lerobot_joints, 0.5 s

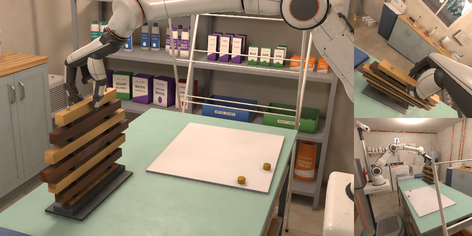R joints -4 35 65 -19 50 -5, 844 56 287, 1 -2 -100, 100 -2 1, 25, tips 22 43 177, 34 89 178, 9 89 179, -14 61 79, -31 59 73. Torso joints 575. Base. Camera 221 1047 664, 32 -88 -34, -94 -35 2
{"j1.pos": -3.8, "j2.pos": 35.4, "j3.pos": 64.6, "j4.pos": -19.0, "j5.pos": 49.8, "j6.pos": -5.5, "grip.pos": 19, "thumb_x.pos": 21.9, "thumb_y.pos": 42.6, "thumb_z.pos": 176.9, "index_x.pos": 34.1, "index_y.pos": 89.4, "index_z.pos": 178.0, "middle_x.pos": 9.1, "middle_y.pos": 89.4, "middle_z.pos": 178.8, "ring_x.pos": -14.0, "ring_y.pos": 61.3, "ring_z.pos": 79.3, "little_x.pos": -31.2, "little_y.pos": 59.4, "little_z.pos": 72.6, "t1.pos": 574.7, "forward.pos": 0.0, "left.pos": 0.0, "turn_left.pos": 0.0}

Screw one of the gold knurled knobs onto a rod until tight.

{"j1.pos": -3.7, "j2.pos": 29.3, "j3.pos": 68.2, "j4.pos": -19.0, "j5.pos": 53.0, "j6.pos": -7.7, "grip.pos": 30, "thumb_x.pos": 21.8, "thumb_y.pos": 35.3, "thumb_z.pos": 176.9, "index_x.pos": 34.1, "index_y.pos": 97.4, "index_z.pos": 178.0, "middle_x.pos": 9.1, "middle_y.pos": 97.3, "middle_z.pos": 177.7, "ring_x.pos": -13.9, "ring_y.pos": 55.3, "ring_z.pos": 89.3, "little_x.pos": -30.3, "little_y.pos": 55.0, "little_z.pos": 81.9, "t1.pos": 574.7, "forward.pos": 0.0, "left.pos": 0.0, "turn_left.pos": 0.0}
